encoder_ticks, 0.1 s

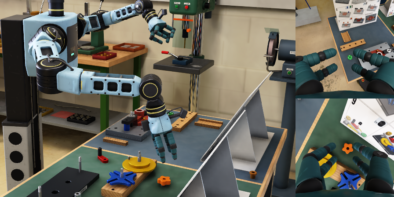R joints 48 73 -49 77 -100 74 -104, 520 -513 105, 25 3 -97, 23 -97 3, 37, tips 19 -27 131, 19 27 131, -19 27 131, -19 -27 131. L joints 68 80 -49 119 -82 61 -92, 510 236 332, 56 -49 -67, -65 -76 0, 29, tips 19 23 109, 19 -23 109, -19 -23 109, -19 22 109. Torso joints 779. Base. Camera 511 -1755 655, -4 96 -29, 100 5 3
2599,2874,1494,2921,912,2888,870,37,19,-27,131,19,27,131,-19,27,131,-19,-27,131,2826,2953,1488,3400,1112,2741,1001,29,19,23,109,19,-23,109,-19,-23,109,-19,22,109,779,0,0,2048

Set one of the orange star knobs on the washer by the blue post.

2699,2715,1449,2661,821,3032,836,37,19,-28,131,19,27,131,-19,27,131,-19,-27,131,2826,2954,1488,3401,1114,2740,1000,29,19,22,109,19,-23,109,-19,-23,109,-19,22,109,779,0,0,2048
